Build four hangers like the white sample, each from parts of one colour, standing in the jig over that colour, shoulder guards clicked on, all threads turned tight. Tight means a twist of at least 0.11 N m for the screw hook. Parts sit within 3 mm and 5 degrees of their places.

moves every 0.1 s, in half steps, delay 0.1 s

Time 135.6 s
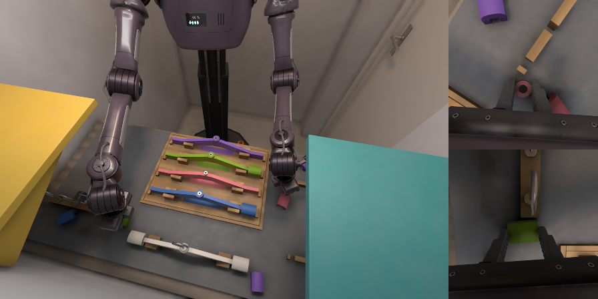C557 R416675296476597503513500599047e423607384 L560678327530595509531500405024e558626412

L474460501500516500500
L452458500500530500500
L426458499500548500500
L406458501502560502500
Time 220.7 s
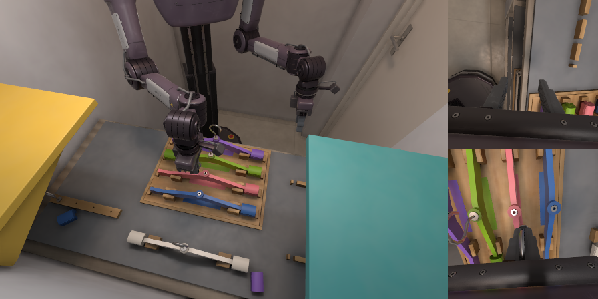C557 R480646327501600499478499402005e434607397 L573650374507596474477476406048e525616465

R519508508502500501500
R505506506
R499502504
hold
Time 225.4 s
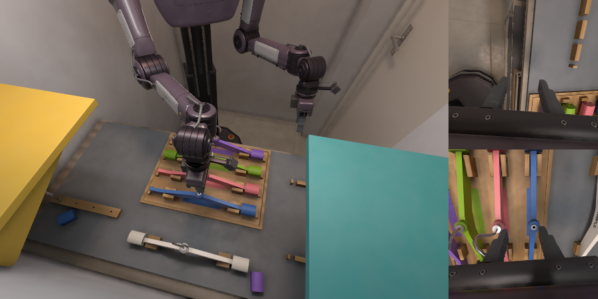C557 R482645316500600500489500401048e440602392 L573650374507596473477476406048e524616465

R489500551500488500500
R518500551500488500500
R543500538500490500500
R556500514500490500500
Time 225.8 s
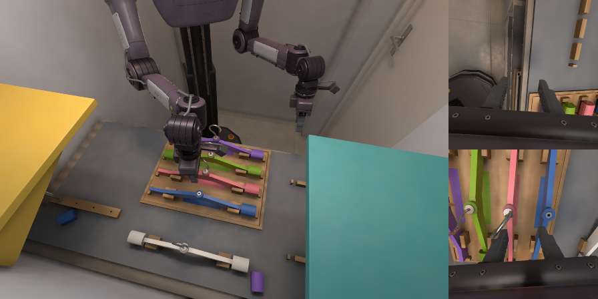C557 R482645326500600500497500400048e437606397 L572650374507596473477476406048e524616465

R558500488500488500500
R543498467500488500500
R518498453500490500500
R488498455500490500500
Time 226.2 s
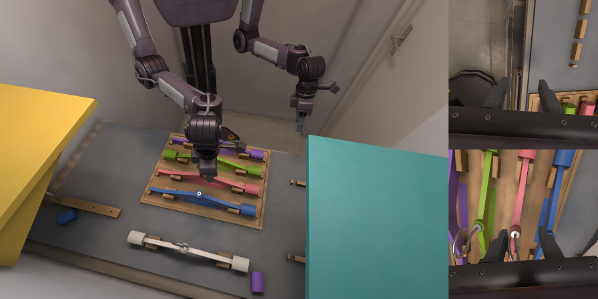C557 R492645322500600500506500400048e447601393 L573650374507596473477476406048e525616465

R462498466498488499500
R446498486498488499500
R442498512500490500500
R458500536500490500500
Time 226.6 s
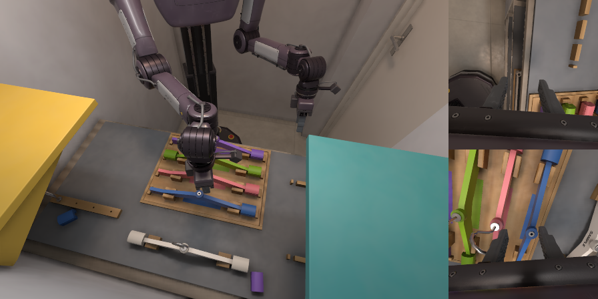C557 R486645315500600500514500401048e445601392 L573650374507596474477476406048e524616465

R483500551500488500500
R514500552500488500500
R540500543500488500500
R542498527500492500500
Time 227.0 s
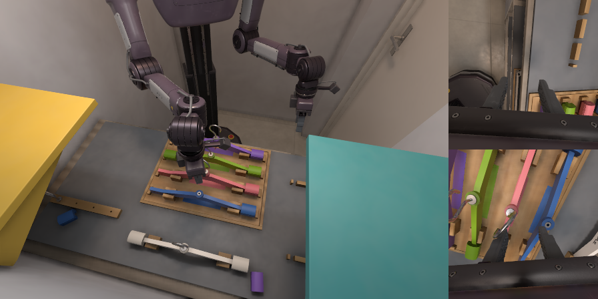C557 R482645324500600500522500403048e437606397 L572650374507596473477476406048e524616465

R523498513
hold
hold
hold
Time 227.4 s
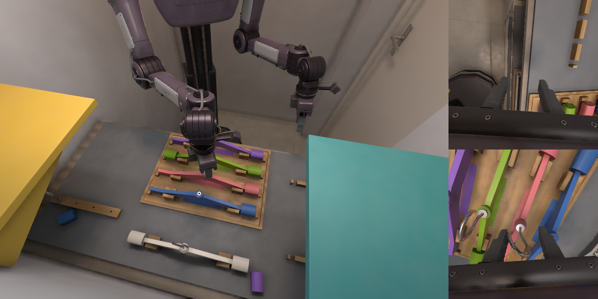C557 R488645328500600500526500403048e439606398 L573650374507596474477476406048e524616465

hold
hold
R496500501
hold
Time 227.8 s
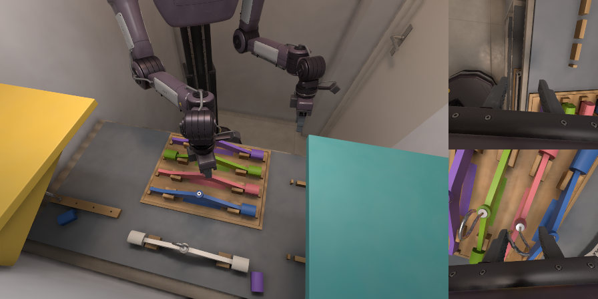C557 R488645328500600500526500403048e439606398 L573650374507596473477476406048e524616465

hold
hold
R523498492500494500500
R544498477500490500500
R534498462
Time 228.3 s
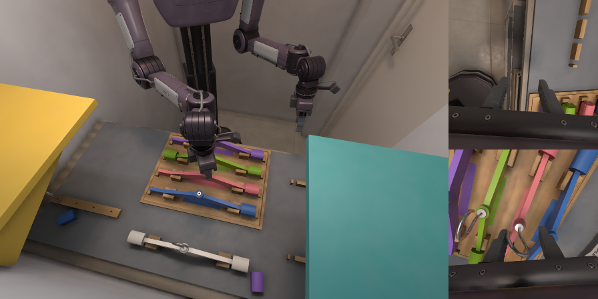C557 R489646327500600500527500404048e441605398 L572650374507596473477476406048e524616465

R508500452
R477498456
R453498468
R440498493
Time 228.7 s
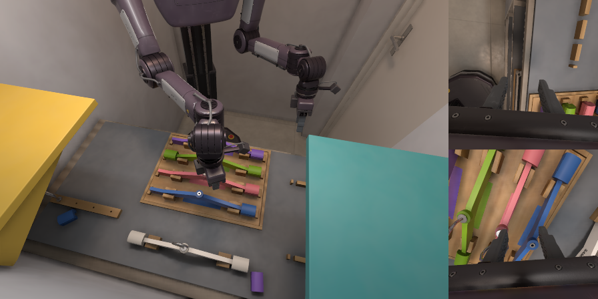C557 R492646317499600500530501405048e448600392 L573650374507596474477476406048e525616465

R441498518
R465498542
R491500554
R518500551
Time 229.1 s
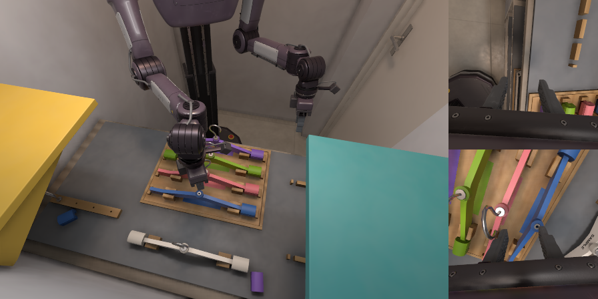C557 R481646319500600500530500405048e440605396 L572650374507596474477476406048e524616465

R541500537
R555500512
R555498489
R537498467
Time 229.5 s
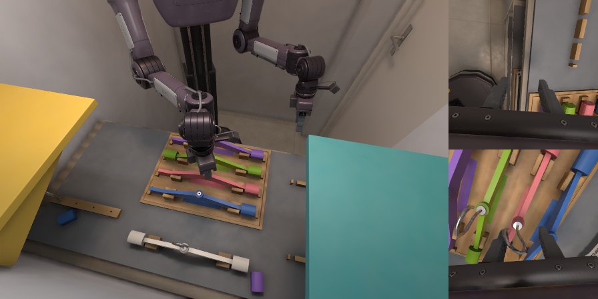C557 R489646327500600500530500405048e441606398 L572650375507596473477476406048e524616465

R511498453
R480498455
R456498464
R443498488
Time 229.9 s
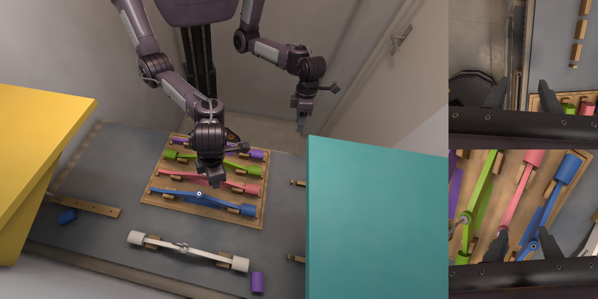C557 R493646318499600500530501405048e448600393 L573650374507596473477476406048e524616465

R440498512
R458500536
R483500551
R514500552
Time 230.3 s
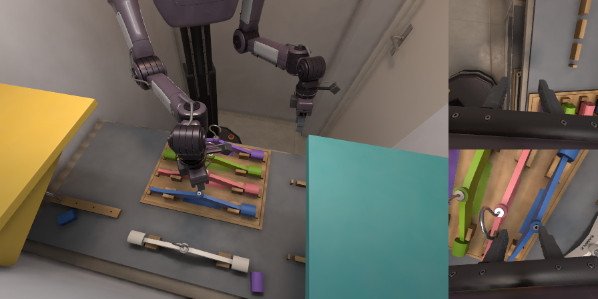C557 R482646319500600500530500405048e440604395 L572650374507596474477476406048e524616465

R538500540
R553500518
R551502498
R516508503
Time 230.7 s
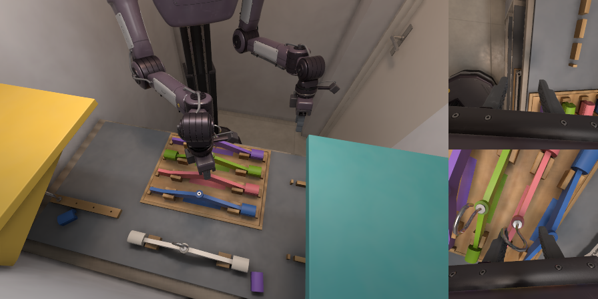C557 R488646327500600500530500405048e440606398 L572650375507596473477476406048e524616465

R478518517500500500468
R463520518
R466518511499500498460
R480510505501500498460
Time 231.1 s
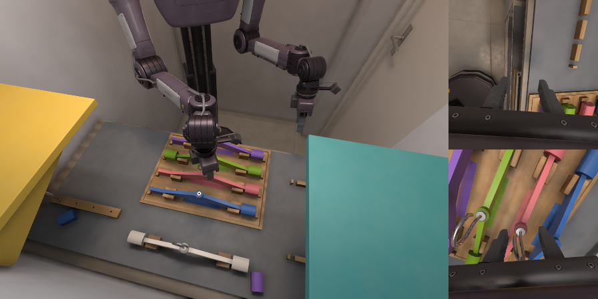C557 R488650328499600500530500405048e439607400 L573650374507596473477476406048e524616465

R496502501500500500460
R502500501499500502469
hold
hold
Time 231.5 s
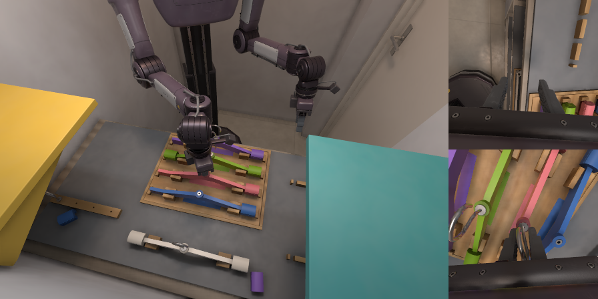C557 R485651329500600500530500405009e439608402 L573650374507596474477476406048e524616465

R497498503501502498497
R497498503501520498500
R498498501500540500500
R499498502500550500500
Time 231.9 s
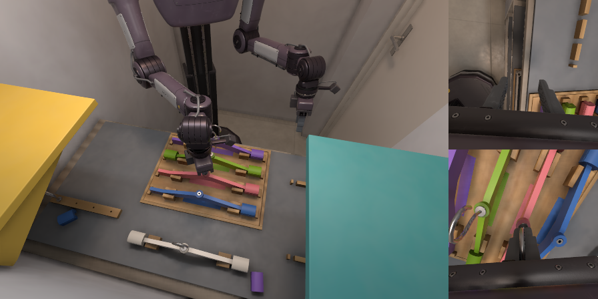C557 R485651329500600500524500403005e439608401 L573650374507596473477476406048e524616465

R499498502500550500500
R498498501498550499508
R498498501498550499500
R498498499500540500500
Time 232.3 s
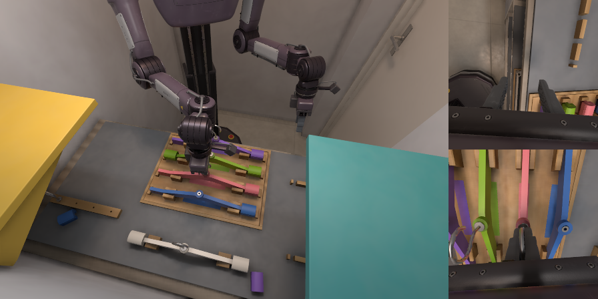C557 R485651329500600500486500401005e439607399 L573650374507596474477476406048e524616465

R498498499500530500500
R498498501498520499500
hold
hold
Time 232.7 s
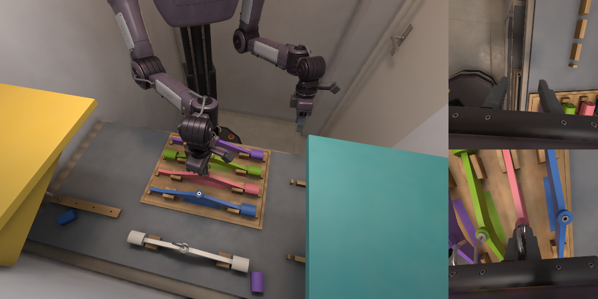C557 R485651329500600500465500406007e439606398 L573650374507596474477476406048e524616465

hold
hold
R498498501500502500517
hold
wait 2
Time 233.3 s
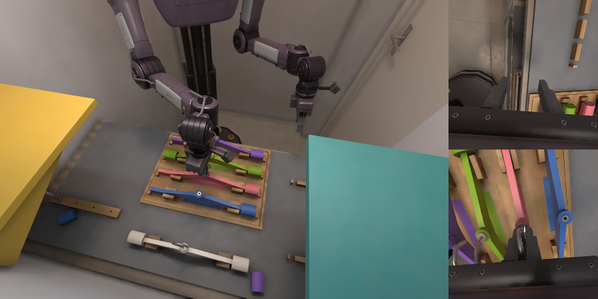C557 R485651329500600500464500407014e439606398 L573650374507596473477476406048e524616465

hold
hold
R499490502
R499476502
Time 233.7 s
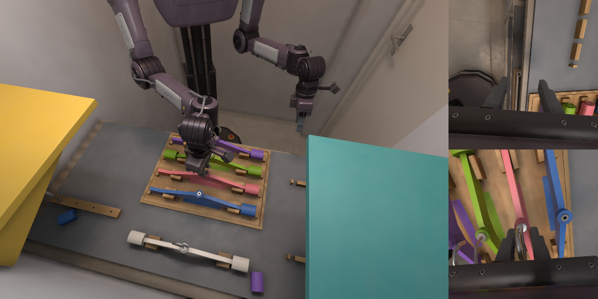C557 R485651329500600500464500407024e439606398 L573650374507596473477476406048e524616465

R490472505501498498500e488500499
R479480508499496496500
R457498512498492493500
R435516516496486491500
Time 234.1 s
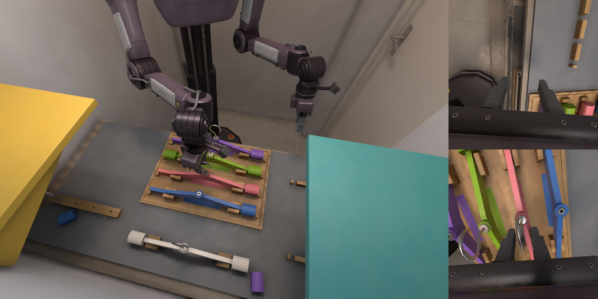C557 R482647330502600499466500406024e435607398 L573650374507596474477476406048e524616465

R410532517496482491500
R392540514494478492500
R382540505490474497500
R377532493488474505500
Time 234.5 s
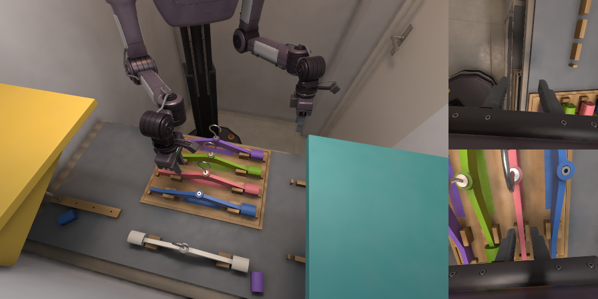C557 R461654332509600496481498402024e428613411 L572650374507596473477476406048e524616465

R373522478486474511528
R373510465486474519500
R372502459487476523500
R371500458489476524500
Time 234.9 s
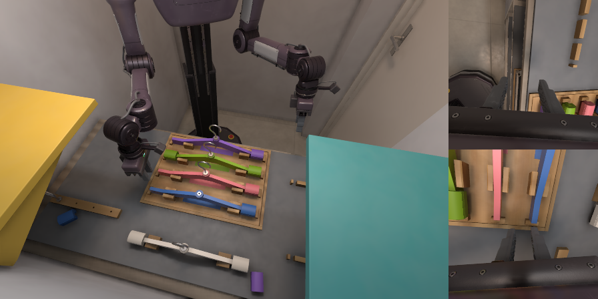C557 R433658326500599487502487401024e424615419 L573650374507596473477476406048e525616465

R371502463491474524500
R370506466493472525500
R373508465497472524500
R376508460502474523500
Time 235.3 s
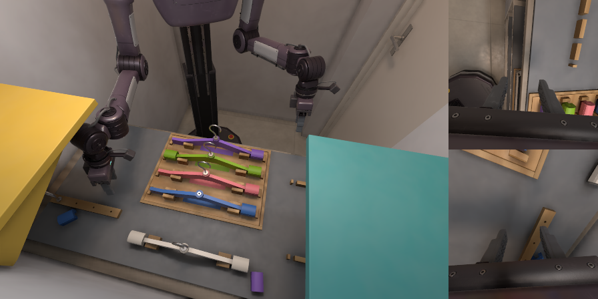C557 R404660318486597480525484404052e418614417 L572650374507596473477476406048e525616465

R381506451503474524500
R390504441503476526500
R407506442503480524500
R429508452505484520500
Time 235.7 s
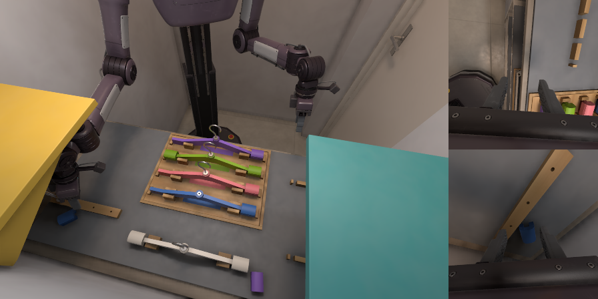C557 R378662306472594479545494411052e411610407 L572650374507596474477476406048e525616465

R452512465502490513500
R473514480500496508500
R490512493501498504500
R498504499
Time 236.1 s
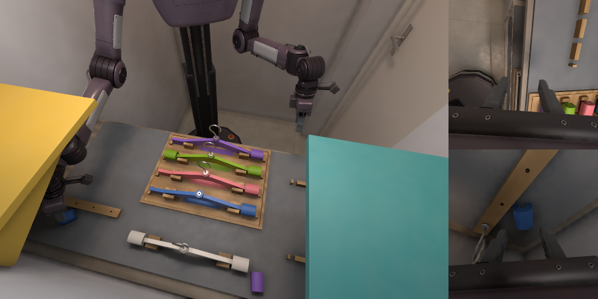C557 R368666298465591480551500414052e406604397 L572650374507596474477476406048e524616465

hold
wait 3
R503496503
R505496504
hold
